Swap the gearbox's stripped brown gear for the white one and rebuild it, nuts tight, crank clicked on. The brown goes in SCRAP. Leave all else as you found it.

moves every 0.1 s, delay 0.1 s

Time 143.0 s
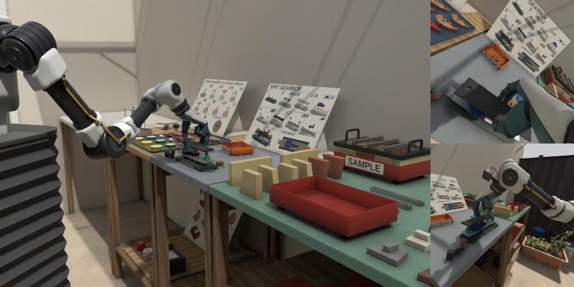C512 R480577620500600500585500552039t515519624i523573625m506573625r490542556l478542551e418560546

R500500500
R499500499
R497500498
R497500499
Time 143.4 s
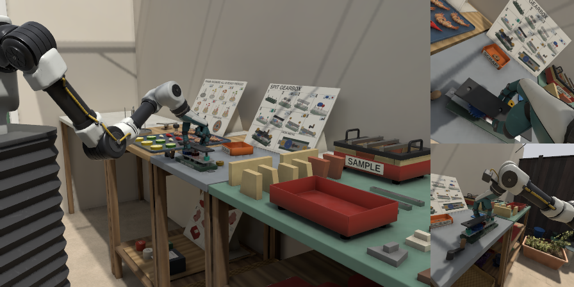C512 R481578620500600500585500552039t514519624i523573625m506573625r489543556l478542551e418560546

R498500500
hold
hold
R499498499
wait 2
R499504500
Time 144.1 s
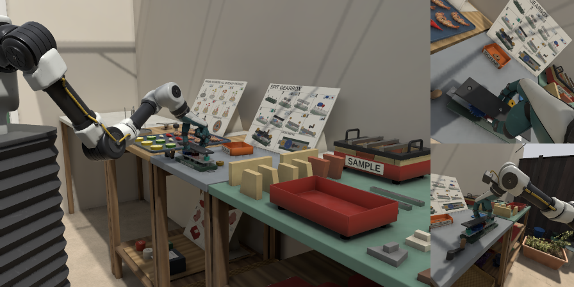C512 R481579620500600500585500552039t514519624i523573625m506573625r489543556l478542551e418560545

R499510500
R498510499
hold
hold
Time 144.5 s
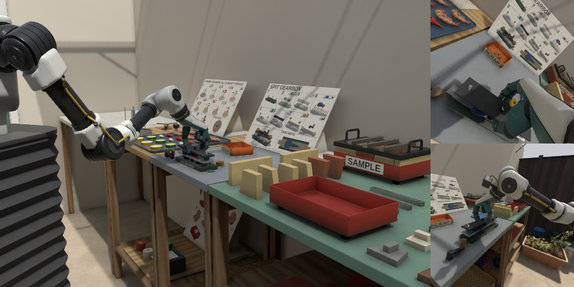C512 R481582620500600500585500552039t514519624i523573625m506573625r489543556l478542551e417561545

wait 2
Rt501517497i500492499
Rt500508499i500496500m500496499
Rt500499500i500501500m500501500
R499499500t500498500i500502500m500502500
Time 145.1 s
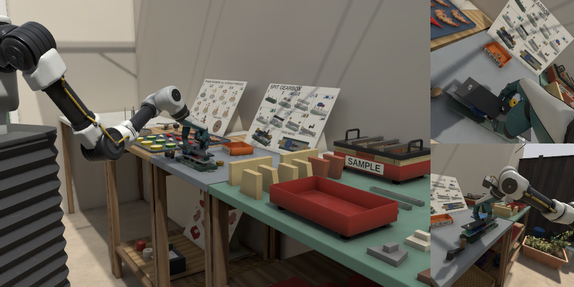C512 R481582620500600500585500552039t514519624i524573625m506573625r489543556l478542551e417561545

R499496500t500496500i500504500m500504500
R499482500t500493500i500508500m500509500r500498502l500499502
R501469497t501501500i500501500m500500499r501497510l501497509
R511468489t501510500i500495500m500494499r501498509l501497507
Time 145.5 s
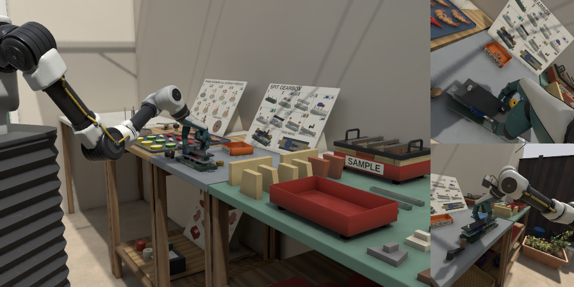C512 R481582620500600500585500552046t514516624i524576625m506577626r489543556l478542551e418560545

R524479478500499500500t501506500i500496500m500495500r500499507l501498506
R537489467500498500500i500499500m500500501
R545496460500497500500t500507499i500496500m500497500r500500499l500500499
R548501458500497500500t500499500i500500501m500499500r500501500l500501500
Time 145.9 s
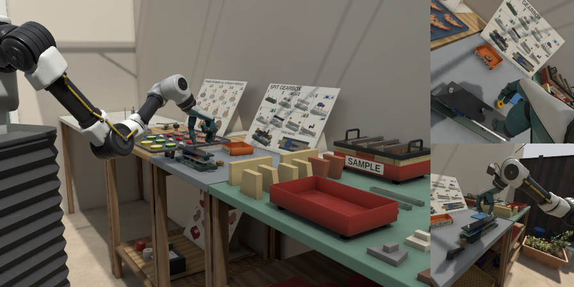C512 R489572613500600500585500553040t515520624i524575625m506575625r490540566l479539560e427558540

R548505458500497500500t500505500i500497500m500496499r500500499l500500499
R546512460500497500500t500497501i500501500m500501500r500500501l500500501
R542518462i500500499m500501500
R532524471500498500500
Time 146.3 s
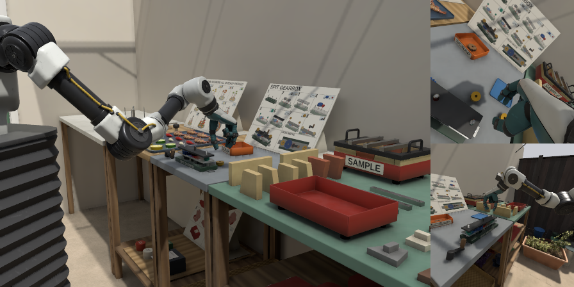C512 R507575598500600500582500557035t515523624i524573626m506572625r490540565l478539559e442552523

R521525481
R509518491
hold
hold
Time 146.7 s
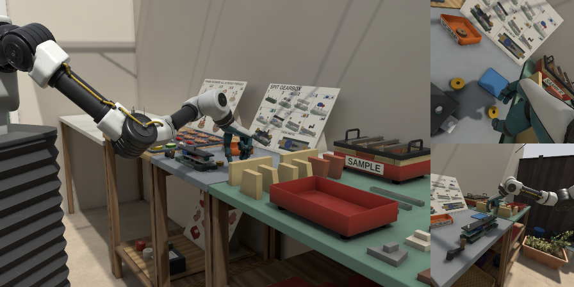C512 R517584590499600500581501558038t515521625i524574625m506574625r490540566l478539560e446549515

hold
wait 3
R499498501
hold
hold
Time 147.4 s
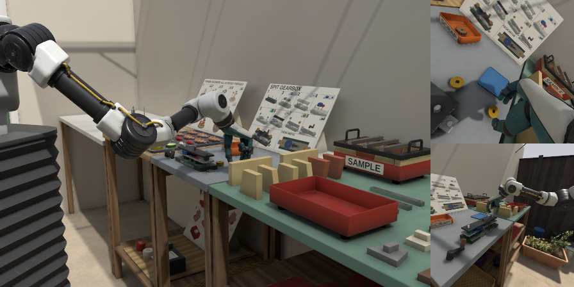C512 R517584590499600500581501558038t515521625i524574625m506574625r490540566l478539560e446549515

hold
R499503499
R499509499
R499518500
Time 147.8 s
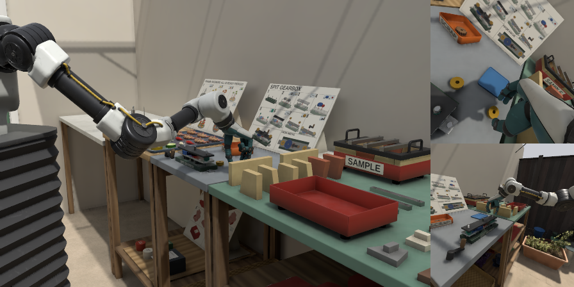C512 R517585590499600500581501558038t515521625i524574625m506574625r490540566l478539560e445549516

R498522500t500506499i500496500m500495500
R498517500
R499508499t500505500m500495500
R499500500t500503500i500496500m500495500
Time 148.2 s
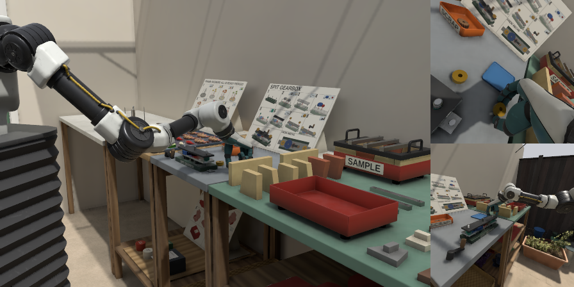C512 R517592590499600500581501558030t515525624i524570625m506569625r490540566l478539560e443551517

Rt500498500m500495500
Ri500497500m500495500
Ri500497500m500501500
Ri500497500m500502500
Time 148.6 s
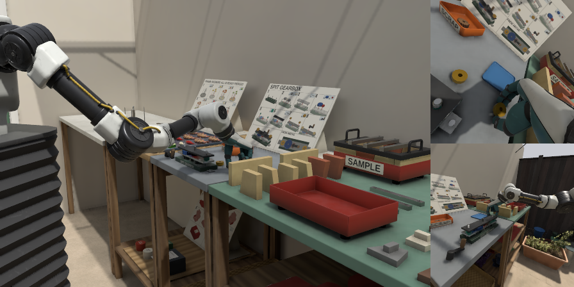C512 R517593590500600500581501558027t515524624i524567625m506565625r490540566l478539560e443552517

Ri500497500
Ri500496500
R499493500500499499500
R498483500500498499500t500506499i499499500m500497499l501500499
